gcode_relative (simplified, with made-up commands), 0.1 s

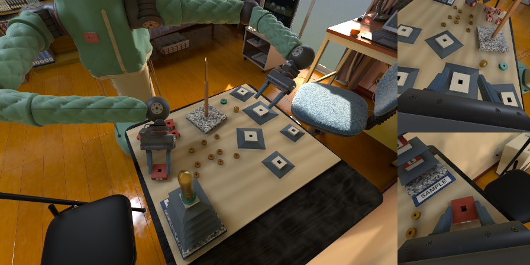R 816 213 768, 73 -13 -67, -17 -98 0, 51. L 612 671 817, 28 -69 -67, -93 -37 0, 66. Camera 1132 310 1319, -63 9 -77, 19 98 -4

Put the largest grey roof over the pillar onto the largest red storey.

T1 G91 G1 X-1.8 Y1.3 Z5.9 A0.0 B0.0 C0.0 S45.6
